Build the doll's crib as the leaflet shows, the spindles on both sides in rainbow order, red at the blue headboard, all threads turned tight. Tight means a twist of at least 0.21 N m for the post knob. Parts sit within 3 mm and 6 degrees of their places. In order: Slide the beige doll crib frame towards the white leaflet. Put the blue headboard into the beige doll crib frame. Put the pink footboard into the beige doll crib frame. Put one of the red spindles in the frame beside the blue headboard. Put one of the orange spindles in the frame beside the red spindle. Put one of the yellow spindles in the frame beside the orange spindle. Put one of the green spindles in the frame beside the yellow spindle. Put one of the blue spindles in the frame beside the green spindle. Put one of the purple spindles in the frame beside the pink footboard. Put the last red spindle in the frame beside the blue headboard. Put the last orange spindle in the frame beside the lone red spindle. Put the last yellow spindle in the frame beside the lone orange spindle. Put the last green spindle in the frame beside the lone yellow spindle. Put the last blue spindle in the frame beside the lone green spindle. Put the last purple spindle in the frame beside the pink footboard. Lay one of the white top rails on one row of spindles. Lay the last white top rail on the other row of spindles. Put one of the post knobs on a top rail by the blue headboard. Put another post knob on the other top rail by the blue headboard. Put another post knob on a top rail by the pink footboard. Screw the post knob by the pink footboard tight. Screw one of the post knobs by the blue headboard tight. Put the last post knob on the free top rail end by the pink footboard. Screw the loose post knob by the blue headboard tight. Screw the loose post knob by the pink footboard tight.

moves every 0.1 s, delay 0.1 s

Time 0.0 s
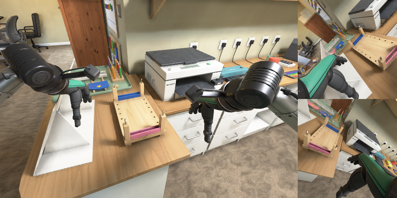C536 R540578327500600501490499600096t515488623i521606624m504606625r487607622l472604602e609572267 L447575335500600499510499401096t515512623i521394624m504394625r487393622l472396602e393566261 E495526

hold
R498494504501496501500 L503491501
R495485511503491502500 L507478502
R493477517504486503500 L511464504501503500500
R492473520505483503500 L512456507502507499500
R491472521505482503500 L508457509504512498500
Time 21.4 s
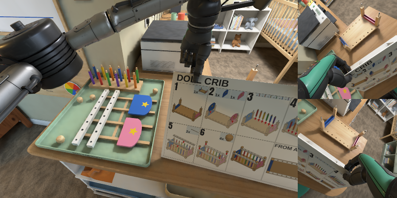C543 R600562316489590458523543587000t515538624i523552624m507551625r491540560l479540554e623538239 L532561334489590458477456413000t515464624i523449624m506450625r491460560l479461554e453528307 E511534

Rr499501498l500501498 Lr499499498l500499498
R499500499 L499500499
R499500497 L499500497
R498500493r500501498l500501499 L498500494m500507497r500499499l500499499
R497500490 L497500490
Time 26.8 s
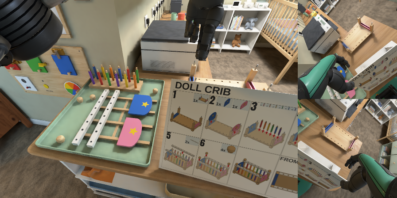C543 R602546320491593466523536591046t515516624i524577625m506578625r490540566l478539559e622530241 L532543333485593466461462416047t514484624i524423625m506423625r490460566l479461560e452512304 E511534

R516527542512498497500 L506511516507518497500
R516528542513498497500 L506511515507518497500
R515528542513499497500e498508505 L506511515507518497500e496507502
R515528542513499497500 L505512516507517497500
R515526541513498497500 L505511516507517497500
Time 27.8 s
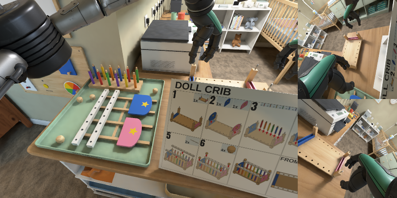C543 R615569356499600498519502598046t515516624i524577625m506578625r490540566l478539559e618539250 L538555350482598499414484451047t514484624i524423625m506423625r490460566l479461560e451522306 E511534

R502503505 L504511516507517497500
L505512516507517497500
L505512516507518497500
L504513515506518497500
L504512516506518497500e504510500
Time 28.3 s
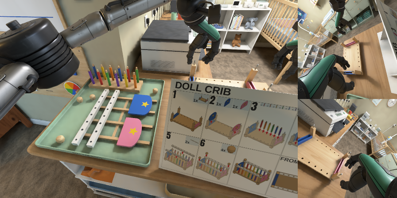C543 R615569357500600500520500598046t515516624i524577625m506578625r490540566l478539559e617540250 L541561359490599513403493479047t514484624i524423625m506423625r490460566l479461560e452529307 E511534

R500500500 L504512516507518497500e505509500
L504512516507518497500
L504513516507517497500
L504512516506517497500
L503512514506516498500
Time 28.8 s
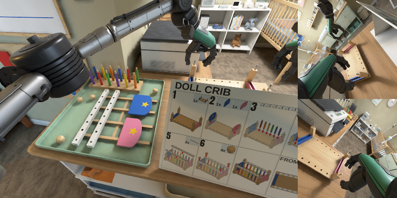C543 R615570357500600500520500598046t515516624i524577625m506578625r490540566l478539559e617540250 L543567367500597525400498506047t514484624i524423625m506423625r490460566l479461560e457534307 E511534

L503509511505513498500
L502505507504509499500
L501502503
L500501501
hold
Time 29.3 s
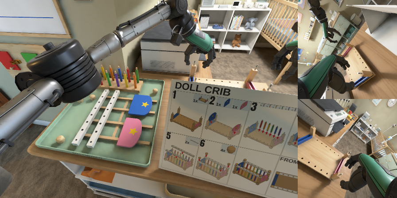C543 R615570357500600500520500598046t515516624i524577625m506578625r490540566l478539559e617540250 L544570371506596529402500520047t514484624i524423625m506423625r490460566l479461560e461536307 E511534

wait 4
L499499500
hold
hold
hold
R500498499 L500498499
Re501503500 L500497499e498501502
R500498500e502507502 Le497505505
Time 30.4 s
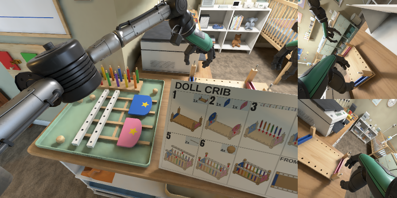C543 R615569357500600500520500598046t515516624i524577625m506578625r490540566l478539559e618540250 L544569370505596529402500519047t514484624i524423625m506423625r490460566l479461560e460536307 E511534

Re503512503 Le496510506
R500500501e503512503 L500500501e497510506
Re502510502 Le498508505
L500499500
hold
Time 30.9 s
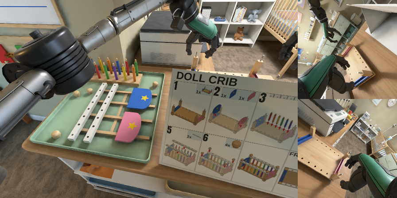C545 R615561353500600500520500598046t515516624i524577625m506578625r490540566l478539559e618536248 L543561367505596529402499519047t514484624i524423625m506423625r490460566l479461560e458531305 E511534

L500498499
hold
hold
hold
B501500500
